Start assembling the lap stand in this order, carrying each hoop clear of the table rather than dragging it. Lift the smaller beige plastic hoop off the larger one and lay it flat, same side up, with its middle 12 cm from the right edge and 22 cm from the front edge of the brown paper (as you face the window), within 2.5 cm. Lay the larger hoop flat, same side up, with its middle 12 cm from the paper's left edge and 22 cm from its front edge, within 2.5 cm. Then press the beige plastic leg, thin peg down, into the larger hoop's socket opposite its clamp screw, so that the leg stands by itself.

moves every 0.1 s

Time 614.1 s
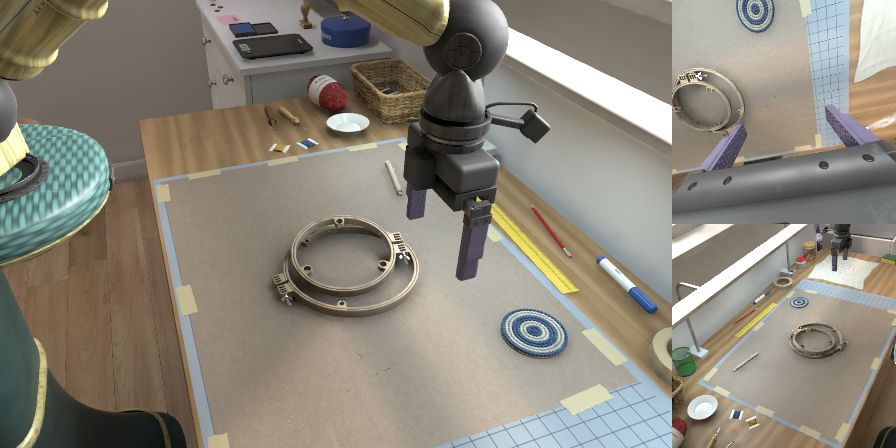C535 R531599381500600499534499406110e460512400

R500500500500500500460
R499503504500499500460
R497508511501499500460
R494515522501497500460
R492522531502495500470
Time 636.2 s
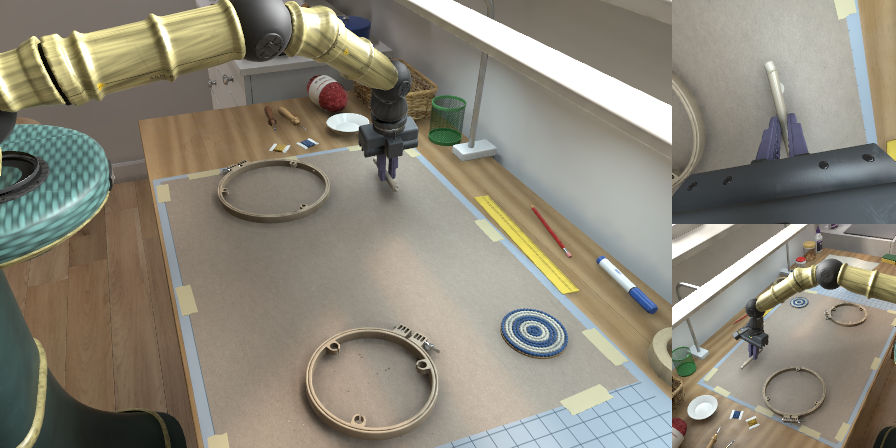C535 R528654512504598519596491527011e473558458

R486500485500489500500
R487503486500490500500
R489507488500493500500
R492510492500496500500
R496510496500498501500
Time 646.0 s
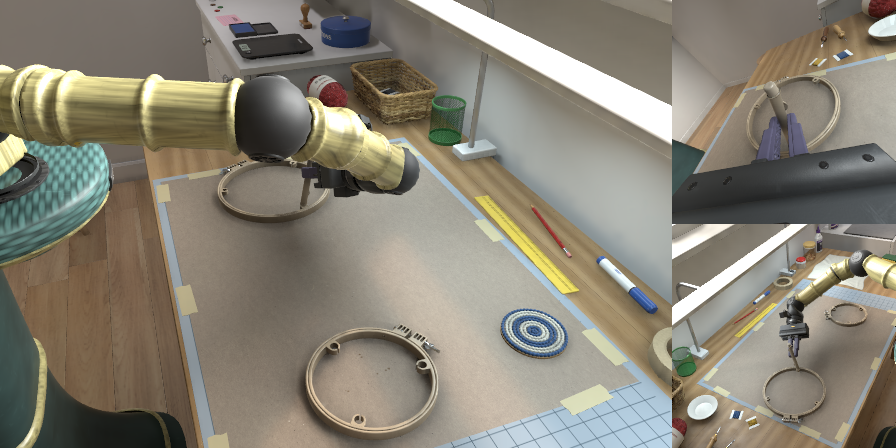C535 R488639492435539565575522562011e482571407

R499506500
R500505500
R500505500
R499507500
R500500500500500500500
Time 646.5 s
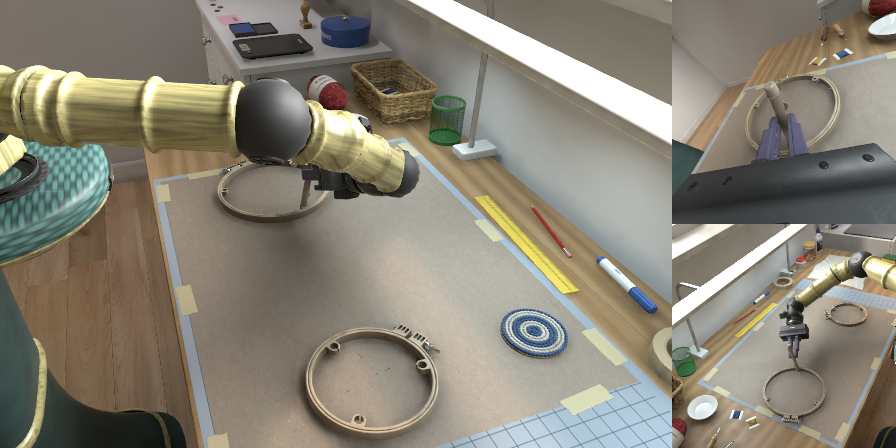C535 R488640492435539565575522562011e482572407

hold
R500500500499500499500
hold
hold
hold
hold
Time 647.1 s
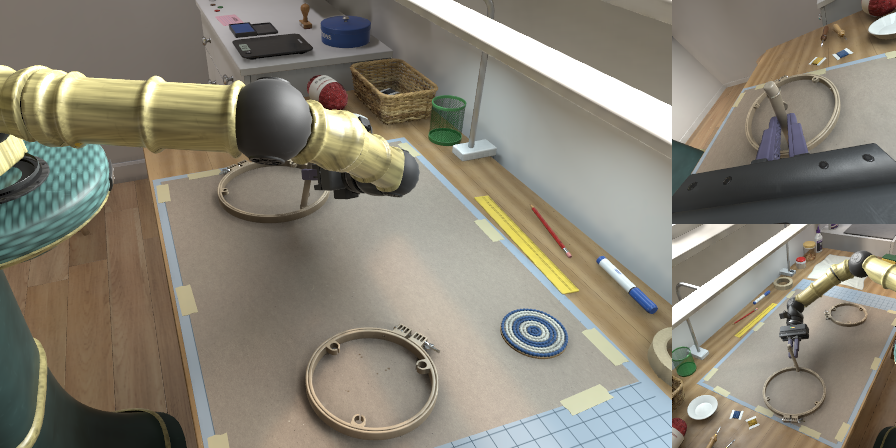C535 R488640492435539565575522562011e482572407

R499499500
R499498500
R500497500
R500497500
hold
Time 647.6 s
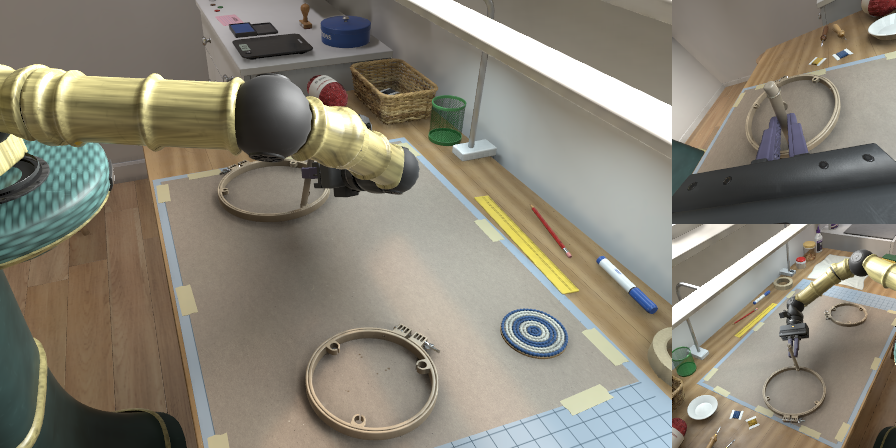C535 R488639492435540565575522562011e482571407

hold
hold
R499501500
R499504500
R500504500
R500502500
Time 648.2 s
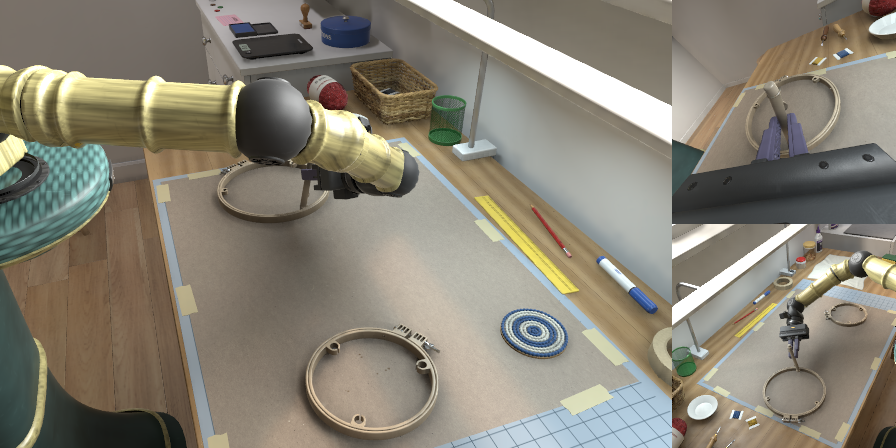C535 R488640492435539565575523562011e482572407

hold
R500501500
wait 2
R500500500499500499534
hold
R500500500
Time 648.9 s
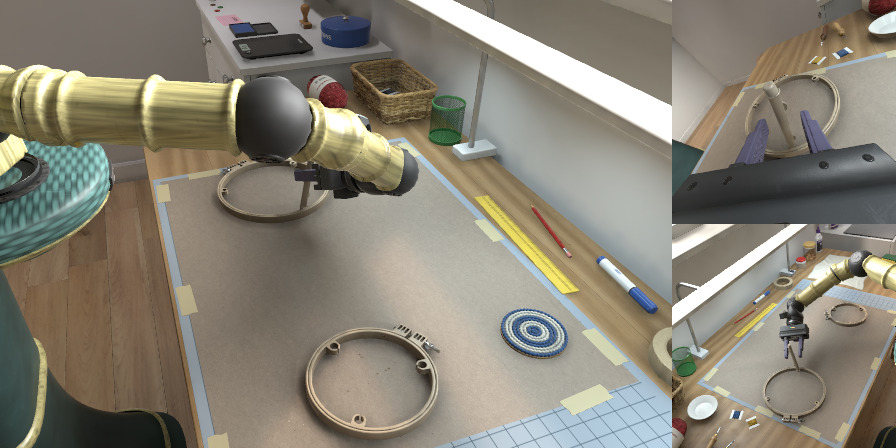C535 R488640492435540565575522562045e482571407

hold
R503498497
R507495492
R514490485
R522485478
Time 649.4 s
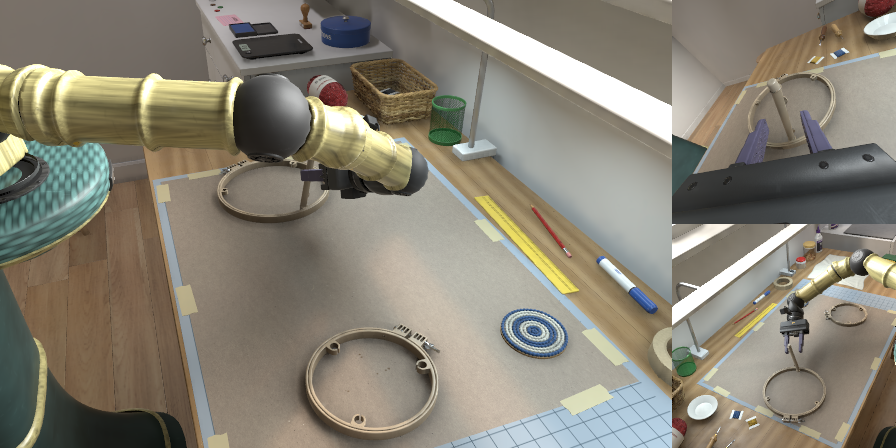C535 R492637487435540565575522562045e482570405

R526480474
R526475474
R523474476
R519477480
R515483485
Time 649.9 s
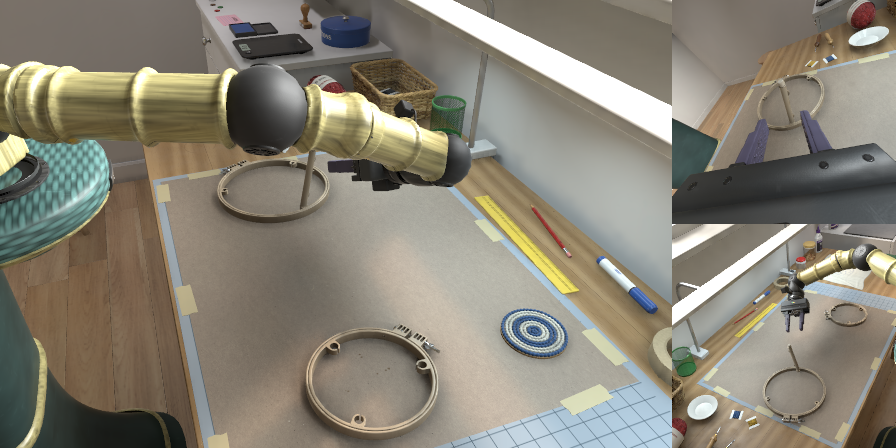C535 R505625474435540565576522562045e481566402

R510488490
R505493494
R502496497
hold
hold
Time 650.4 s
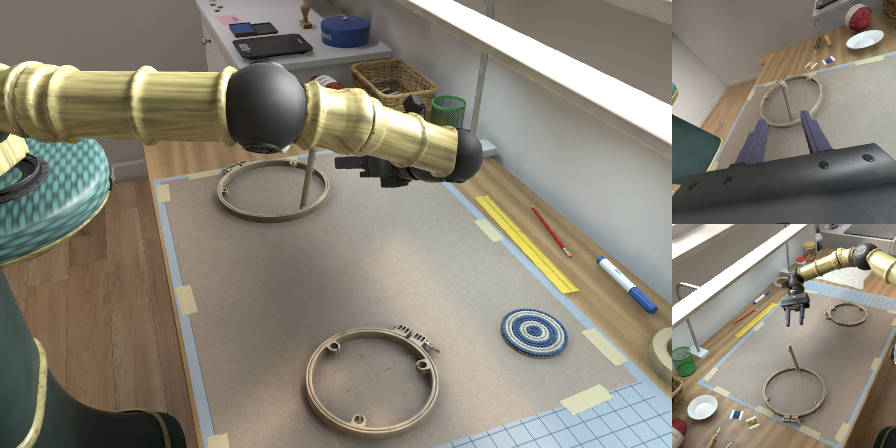C535 R507622472435540565575523562045e481565402

hold
hold
hold
R500500500
hold
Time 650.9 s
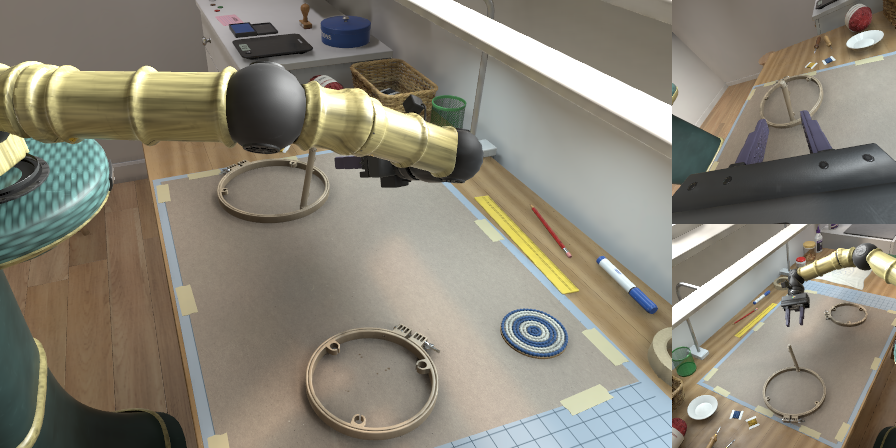C535 R507622472435540565575523562045e481566402

hold
hold
hold
hold
hold
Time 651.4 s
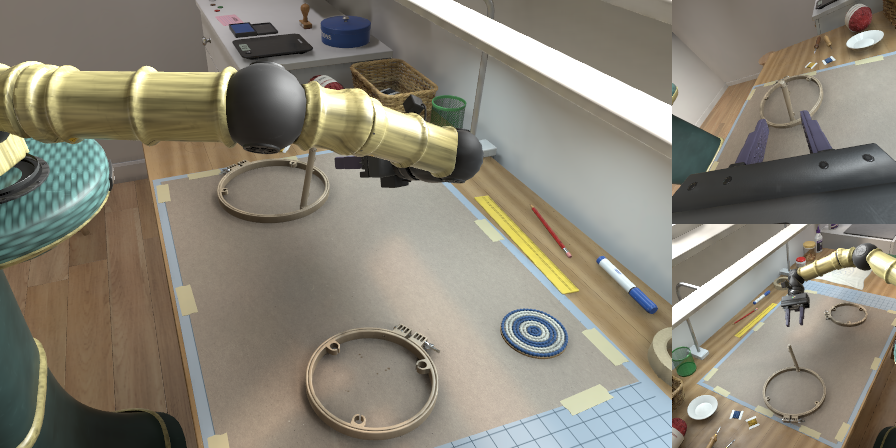C535 R507622472435540565575523562045e481566402

done
